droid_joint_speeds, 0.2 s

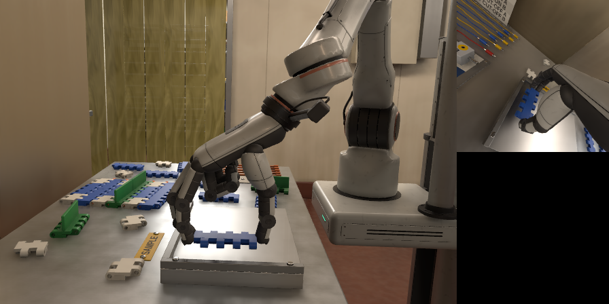R joints -64 13 111 -62 55 78, 408 454 65, 0 -1 -100, 100 1 0, 94, tips 21 8 177, 34 124 178, 9 124 178, -14 61 79, -31 59 72. Torso joints 452. Base. Camera 379 1085 315, 4 -98 -19, -100 -5 2

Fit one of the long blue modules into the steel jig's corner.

[-0.01, 0.00, 0.00, 0.00, 0.00, 0.01, 0.42, 0.000, 0.000, 0.000, 0.000, 0.000, 0.000, 0.000, 0.000, 0.000, 0.000, 0.000, 0.000, 0.000, 0.000, 0.000, 0.000, 0.000, 0.000, 0.00]
